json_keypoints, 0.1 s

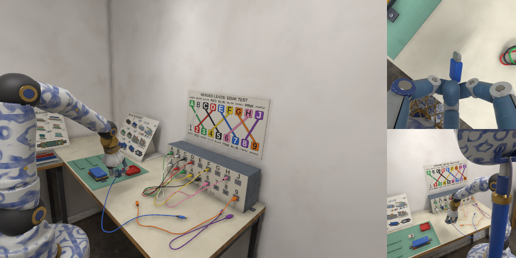R 411 158 102, 21 18 -96, 22 -97 -14, 3, tips 0 -5 134, 2 9 134, 12 -7 118. Base. Camera 30 -677 561, 70 67 -24, 70 -71 6
{"arm": {"points": [385.7, 135.9, 217.7, 408.3, 168.8, 103.9, 413.3, 146.7, 100.8], "thumb": [0.0, -5.0, 134.2], "index": [2.3, 8.7, 133.7], "middle": [12.3, -7.3, 117.6]}, "base": [0.0, 0.0, 0.000]}

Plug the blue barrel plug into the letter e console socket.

{"arm": {"points": [405.4, 163.4, 180.3, 425.8, 192.3, 65.2, 430.5, 172.8, 62.9], "thumb": [0.0, 4.8, 126.5], "index": [-3.4, -3.7, 126.3], "middle": [12.8, -7.0, 117.2]}}
